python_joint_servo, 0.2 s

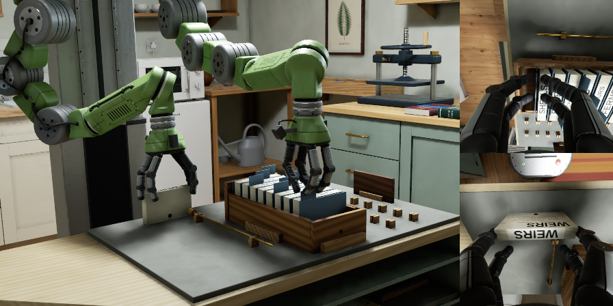R joints -34 -38 69 85 120 140 68, 369 -39 89, 14 -1 -99, 0 100 -1, 120, tips 18 -68 146, 18 68 147, -18 50 150, -18 -51 150. L joints -7 57 12 29 140 120 147, 698 103 138, 1 0 -100, -100 -1 -1, 12, tips 18 14 146, 18 -14 147, -18 -14 146, -18 15 147. Torso joints 713. Base. Camera 1609 -723 446, -81 56 -19, 57 82 -3
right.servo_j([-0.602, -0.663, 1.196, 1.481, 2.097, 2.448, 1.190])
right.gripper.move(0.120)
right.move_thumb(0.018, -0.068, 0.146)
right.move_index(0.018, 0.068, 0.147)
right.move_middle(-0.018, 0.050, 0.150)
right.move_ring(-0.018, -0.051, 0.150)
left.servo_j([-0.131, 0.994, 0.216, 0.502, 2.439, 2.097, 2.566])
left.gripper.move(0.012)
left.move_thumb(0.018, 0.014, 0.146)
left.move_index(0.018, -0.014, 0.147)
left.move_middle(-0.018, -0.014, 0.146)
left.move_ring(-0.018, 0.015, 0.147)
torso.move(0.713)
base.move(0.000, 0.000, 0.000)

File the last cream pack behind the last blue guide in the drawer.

right.servo_j([-0.600, -0.667, 1.211, 1.477, 2.087, 2.461, 1.178])
right.gripper.move(0.105)
right.move_thumb(0.018, -0.056, 0.149)
right.move_index(0.018, 0.049, 0.150)
right.move_middle(-0.018, 0.049, 0.149)
right.move_ring(-0.018, -0.050, 0.150)
left.servo_j([-0.130, 0.997, 0.243, 0.498, 2.416, 2.136, 2.544])
